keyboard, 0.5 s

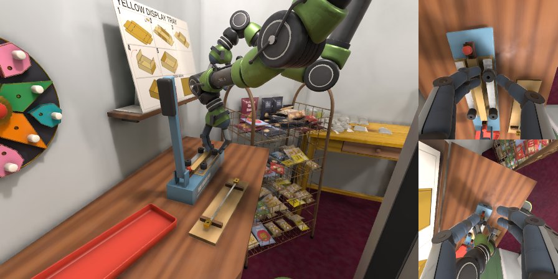R 44 90 862, 0 100 0, 99 0 11, 30, tips 0 -24 146, 12 23 147, -12 23 147. L 28 295 697, -5 100 3, 85 6 -53, 26, tips 0 23 145, 12 -21 147, -12 -21 146. Base. Camera 382, 1 35 94, 100 -2 0

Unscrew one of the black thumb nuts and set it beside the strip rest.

L> a1 f1 s1 e56 x1
